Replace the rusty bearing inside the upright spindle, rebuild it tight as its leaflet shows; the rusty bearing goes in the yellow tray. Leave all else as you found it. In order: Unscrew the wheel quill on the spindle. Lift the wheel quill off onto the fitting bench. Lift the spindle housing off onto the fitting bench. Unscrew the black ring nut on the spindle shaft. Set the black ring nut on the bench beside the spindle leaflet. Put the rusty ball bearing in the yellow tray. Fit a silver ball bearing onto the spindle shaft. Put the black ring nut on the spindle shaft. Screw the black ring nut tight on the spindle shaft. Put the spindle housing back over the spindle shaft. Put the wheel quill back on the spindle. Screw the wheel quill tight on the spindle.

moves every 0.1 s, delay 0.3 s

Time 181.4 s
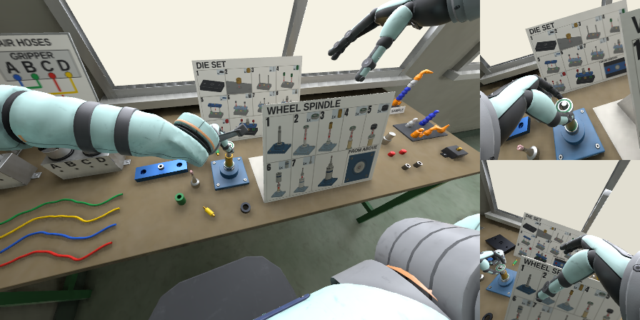C552 R550526327453588497495500600081t513490603i518589604m503590605e624523266 L496585330547586520539500408019t513482604i513439605m505463555e415529281 E481544

L499511499t499495499i501506499
L499509498t499496499i501505499
Lt500499500i500499500
Lt501502501i500495501
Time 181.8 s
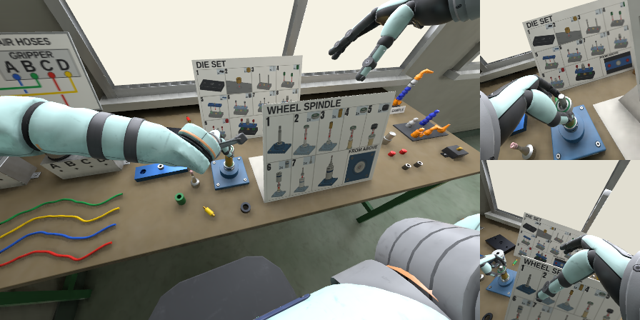C552 R550526327453588497495500600081t513490603i518589604m503590605e624523266 L496590329547586520539500408018t514481604i513439605m505463555e416532282 E481544

Lt500504501i499494501
Lt500504500i499495500
Lt500508500i500492500m500500502
Lt500508500i500494500m500501504
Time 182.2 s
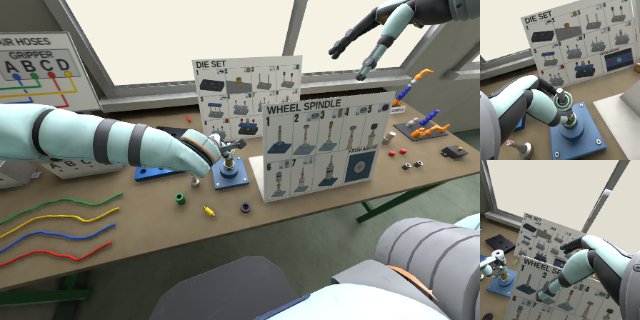C552 R550526327453588497495500600081t513490603i518589604m503590605e624523266 L496592329547586520539500408017t514481604i513440605m505463555e416533282 E481544

Lt499506500m500501506
Li500498500
Lt499502500m500500503
Lm500500502
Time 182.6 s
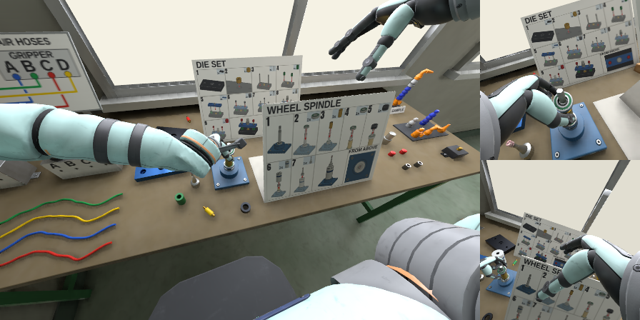C552 R550526327453588497495500600081t513490603i518589604m503590605e624523266 L496592329547586520539500408028t514488604i513432605m505463558e416533282 E481544

hold
hold
hold
hold
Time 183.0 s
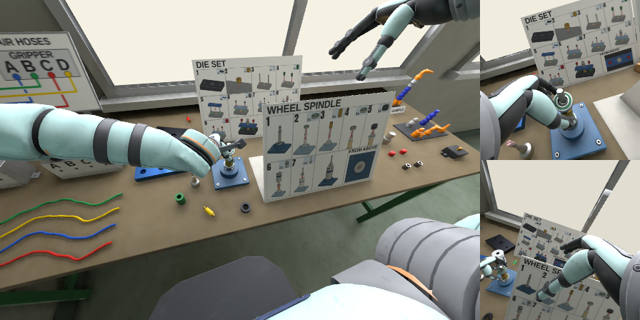C552 R550526327453588497495500600081t513490603i518589604m503590605e624523266 L496592329547586520539500408031t513490604i513431605m505464562e416533282 E481544

hold
hold
hold
L499495499
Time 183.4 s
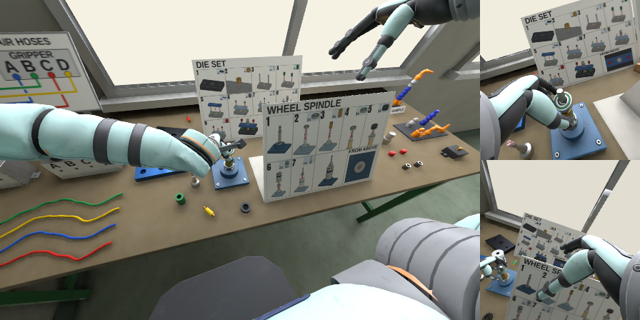C552 R550526327453588497495500600081t513490603i518589604m503590605e624523266 L496592329547586520539500408031t513491604i513431605m505464562e416533282 E481544

L499491500500500501500
L500491500
L500492499
hold
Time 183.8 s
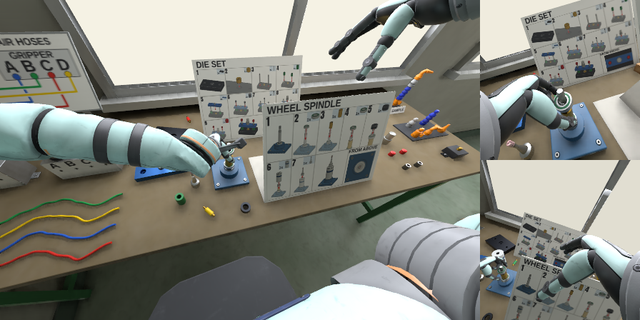C552 R550526327453588497495500600081t513490603i518589604m503590605e624523266 L496591329547586520539500408031t513491604i513431605m505464562e416532282 E481544

L499497499
Lt500497500i500503500
Lt500491500i500509500
Lt500497500i500503500
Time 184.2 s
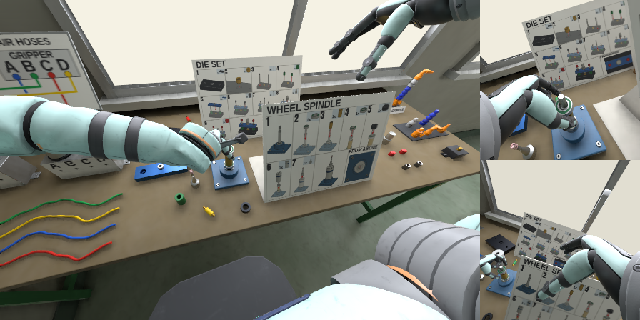C552 R550526327453588497495500600081t513490603i518589604m503590605e624523266 L496589330546586520539500408031t513491604i513431605m505464562e416531282 E481544

Lt500493499i500506499m500500499
Lt500498500i500503500m500499500
Lt500496500i500504500
Lt500497501i500499501m500500501
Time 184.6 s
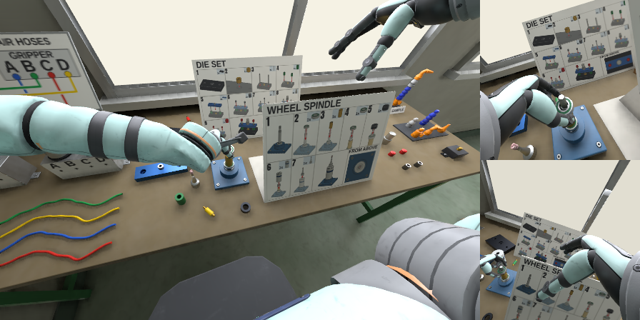C552 R550526327453588497495500600081t513490603i518589604m503590605e624523266 L496589330546586520539500408023t513485604i513437605m505464562e416530282 E481544

Lt500497500i500503500
Lt501492498i501508498m500500498
Lt501488497i502514497m500500497
hold
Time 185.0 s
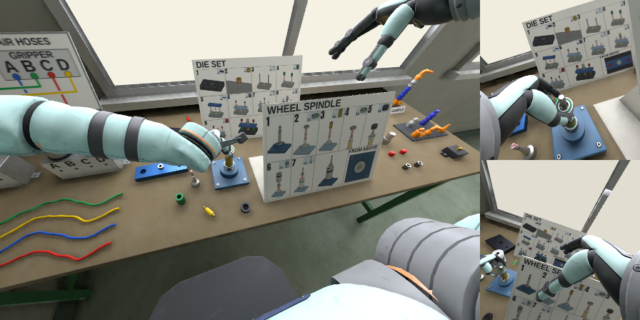C552 R550526327453588497495500600081t513490603i518589604m503590605e624523266 L496589330546586520539500408020t513483605i513438605m505463562e416531282 E481544

Lt500487497i501513497m500500497
Lt500492499i500508499
Lt501495499i500504499m500500497
Li500505499
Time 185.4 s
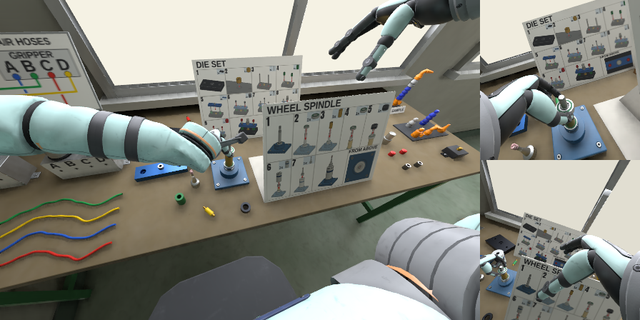C552 R550526327453588497495500600081t513490603i518589604m503590605e624523266 L496589330546586520539501408017t513481604i513441605m505463559e416530282 E481544

Lt501495499m500500497
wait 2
L499495498
L499492498
L499490499
L500491499t500495500i501503500
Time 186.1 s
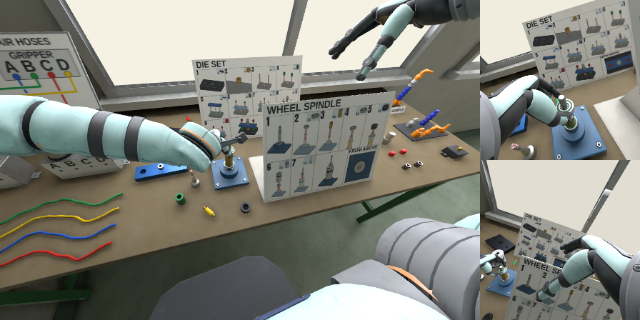C552 R550526327453588497495500600081t513490603i518589604m503590605e624523266 L496589330546586520539501408018t513481604i513440605m505463555e416530282 E481544

L500494499t500495500i501504500m500499499
Lt499504501i499496501m500500505
Lt499505501
hold
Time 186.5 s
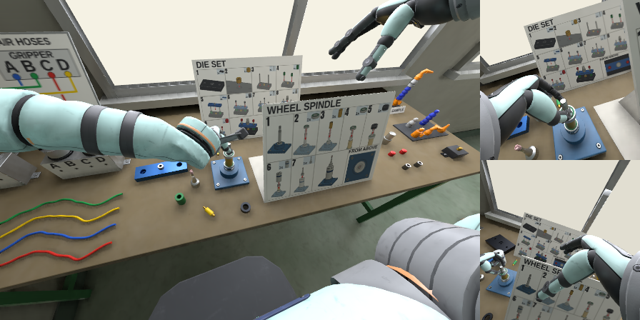C552 R550526327453588497495500600081t513490603i518589604m503590605e624523266 L496586330546586520539500408009t514476604i514446604m505463555e416528281 E481544

L499497499
L499491498m500500502
L500487498
L500486498m500500502
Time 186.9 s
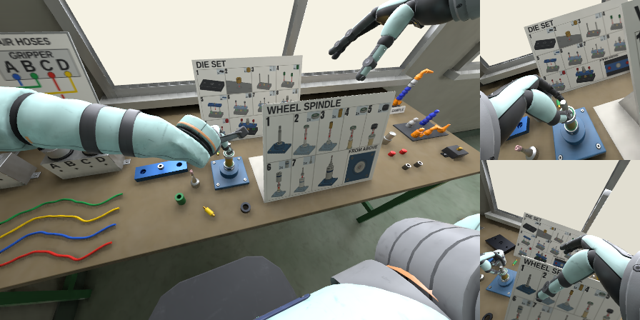C552 R550526327453588497495500600081t513490603i518589604m503590605e624523266 L496585330546586520539500408014t513479604i513442605m505463559e416528281 E481544

L499487499m500500502
hold
hold
hold
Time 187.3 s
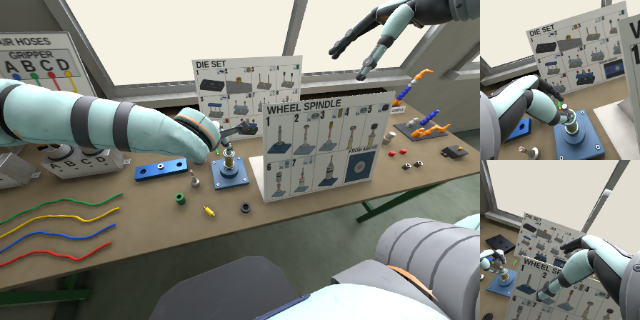C552 R550526327453588497495500600081t513490603i518589604m503590605e624523266 L496581330546586520539500408015t513480605i512442605m505464561e415525280 E481544

hold
hold
L500498499
L501498499
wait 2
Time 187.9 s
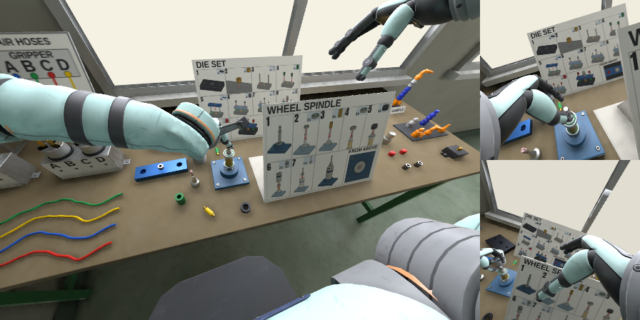C552 R550526327453588497495500600081t513490603i518589604m503590605e624523266 L496580330546586520539500408015t513480605i512442605m505464562e415524280 E481544

hold
Lt500502500i500497501m500500501
Lt500509501i501492501m499500511
Lt500520501i502479501m498486531
Lt500524500i505478501m498462541
Lt501520499i506479499m499449532
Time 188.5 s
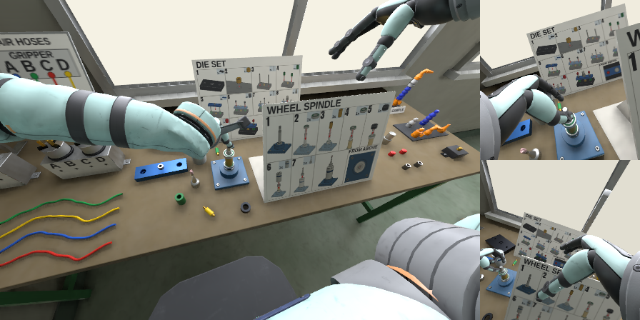C552 R550526327453588497495500600081t513490603i518589604m503590605e624523266 L497580330546586520539500408018t512482605i513439606m505464564e416524280 E481544

Lt500514497i505490498m502457514
Lt500508498i503493498m502479502
Lm502491499
hold
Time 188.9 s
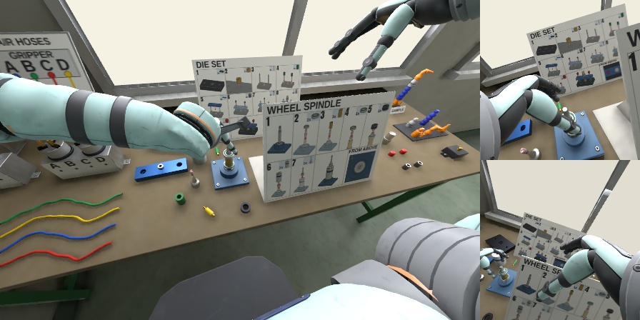C552 R550526327453588497495500600081t513490603i518589604m503590605e624523266 L497580330546586520539500408077t513506605i518414605m504419606e416524280 E481544

Li501497499
L500496496500501501500t500491501i501505500m500505499
L502491492500503503500t500488501i500510500m500511500
L506487484500506505500t500488501i500511500m500512500
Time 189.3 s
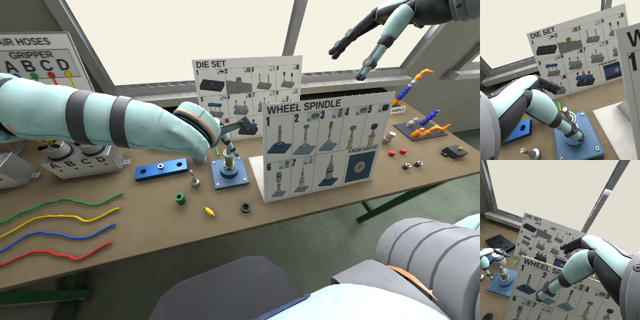C552 R550526327453588497495500600081t513490603i518589604m503590605e624523266 L497580330546586520539500408081t513511603i519413605m506411605e416524280 E481544

L511487474499509507500t500488500m500513500
L514491466499511509500t500488500i500507499m500512500
L516499461499512510500t500489500i500511500m500512500
L517508461499512511500t500495500i500504500m500502500
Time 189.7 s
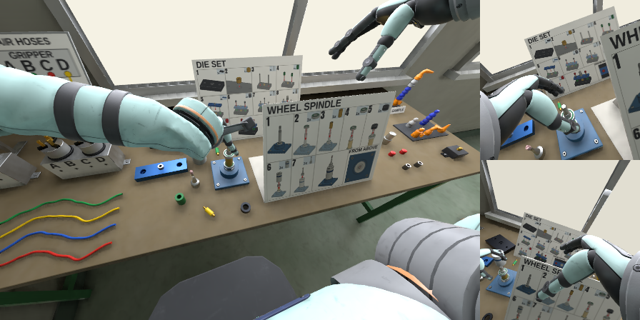C552 R550526327453588497495500600081t513490603i518589604m503590605e624523266 L499576323541590516531503405062t513498605i520424605m505423605e418519279 E481544

L516518463498513511500t500499500m500501500
L513527468498513511500t500498500i500503500m500502500
L511534475499513511500t500497500i500503500
L508538481499513511500t500499500i500501500m500501500
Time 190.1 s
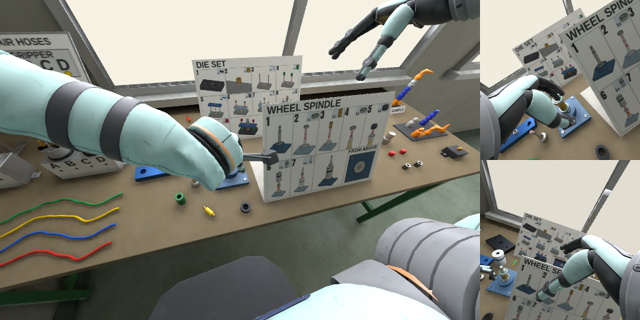C552 R550526327453588497495500600081t513490603i518589604m503590605e624523266 L506580307528596508512505401045t513489605i520431605m506431605e426515280 E481544

L506541485498513511500t500499500i500501500m500501500
L504541489498512510500t500494499i500503499m500503499
L503536494499511509500t500499500i500501500m500501500
L502529496499509507500t500494500i500503500m500503500
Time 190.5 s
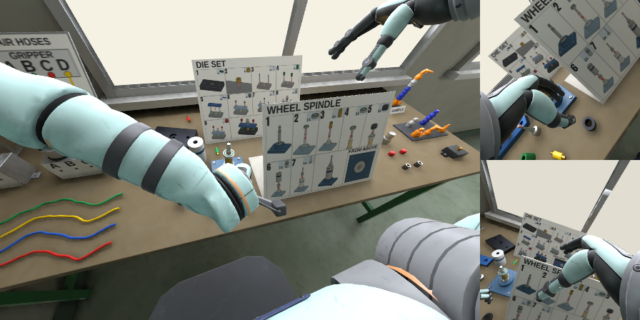C552 R550526327453588497495500600081t513490603i518589604m503590605e624523266 L509597298512599502491503400042t513487605i520433605m505433605e435522285 E481544

L500521498500506505500t500503500i500500501m500499500
L499513498500504503500
Lm500499500
hold
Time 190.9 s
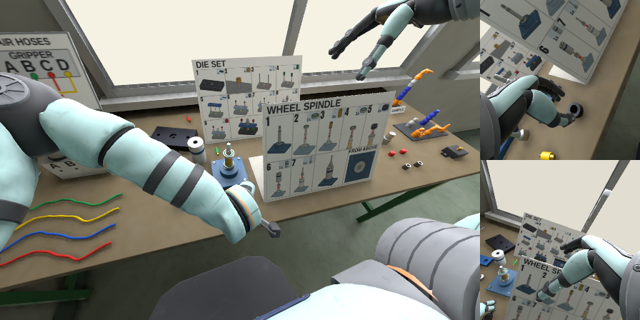C552 R550526327453588497495500600081t513490603i518589604m503590605e624523266 L510611296501600500477500403035t513483604i520435605m505436605e440531287 E481544

L500498499
hold
hold
hold
hold
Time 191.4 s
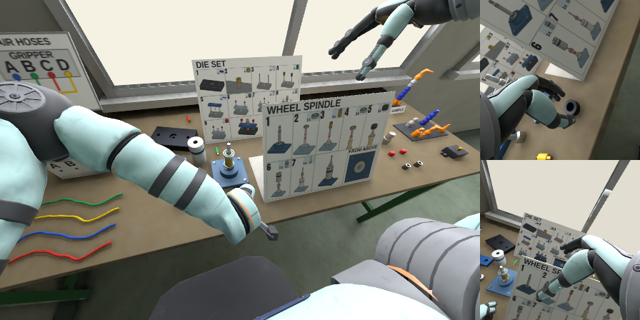C552 R550526327453588497495500600081t513490603i518589604m503590605e624523266 L510612296500600500476500403040t513487604i520435606m505435605e440532287 E481544

L499503501
L499507503
L500509502
L500510500t500497500i500504499m500502500
L499509499t500492500i500506499m500508500e503506501
L499507499t500490500m500510500
